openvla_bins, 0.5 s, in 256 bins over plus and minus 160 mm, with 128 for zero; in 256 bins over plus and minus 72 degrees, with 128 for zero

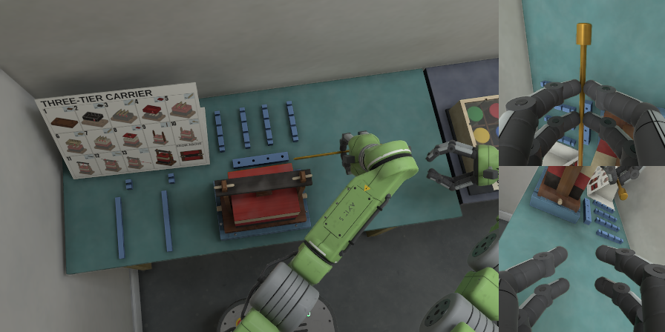R 451 -2 1093, -89 0 45, -13 -96 -25, 27, tips 18 -21 146, 18 22 147, -18 21 146, -18 -22 146. L 242 -36 1055, -6 -13 99, 13 98 14, 0, tips 18 8 147, 18 -8 147, -18 -8 146, -18 8 146. Base. Camera 1235, -1 -26 -96

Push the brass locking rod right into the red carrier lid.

128 128 128 128 128 128 54 128 128 128 128 128 128 128 128 128 128 128 128 148 171 125 139 128 130 1 128 128 128 128 128 128 128 128 128 128 128 128 128 128 128
